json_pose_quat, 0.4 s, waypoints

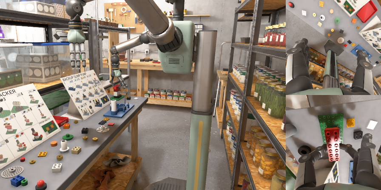R 599 -411 106, -4 -1 -100, -100 3 4, 24, tips 0 -22 143, 23 84 143, 0 20 144, -23 78 145. L 462 390 397, 0 -1 -100, 54 -84 1, 126, tips 0 76 145, 23 -74 147, 0 -74 147, -23 -74 147. Base. Camera -94 1280 502, 25 -93 -25, -96 -26 1
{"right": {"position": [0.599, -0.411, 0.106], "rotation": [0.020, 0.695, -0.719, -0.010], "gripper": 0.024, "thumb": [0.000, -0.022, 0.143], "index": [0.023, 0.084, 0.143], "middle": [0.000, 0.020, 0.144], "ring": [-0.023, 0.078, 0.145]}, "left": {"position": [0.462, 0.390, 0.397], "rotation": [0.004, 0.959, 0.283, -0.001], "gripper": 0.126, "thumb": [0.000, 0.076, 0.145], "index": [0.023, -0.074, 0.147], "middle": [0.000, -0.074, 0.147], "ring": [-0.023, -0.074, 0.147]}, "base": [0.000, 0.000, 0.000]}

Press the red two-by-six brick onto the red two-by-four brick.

{"right": {"position": [0.600, -0.411, 0.108], "rotation": [0.021, 0.695, -0.719, -0.011], "gripper": 0.013, "thumb": [0.000, -0.023, 0.142], "index": [0.023, 0.085, 0.143], "middle": [0.000, 0.020, 0.145]}, "left": {"position": [0.465, 0.387, 0.397], "rotation": [0.002, 0.959, 0.283, -0.002]}}
